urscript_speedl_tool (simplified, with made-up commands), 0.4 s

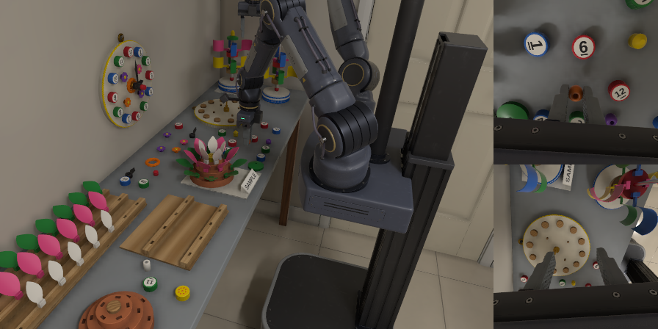R 33 377 1581, 0 100 0, 100 0 -3, 57. L 29 644 1196, 0 100 0, 34 0 94, 19. Base. Camera 680, 2 53 85, 100 -4 0

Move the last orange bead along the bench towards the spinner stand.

right: speedl(in_tool([0.000, 0.000, 0.000, 0.00, 0.00, 0.00]), a=5)
right: rq_move(123)
left: speedl(in_tool([0.001, -0.001, 0.044, 0.00, 0.00, 0.00]), a=5)
left: rq_move(255)
set_base([0.000, 0.000, 0.000])
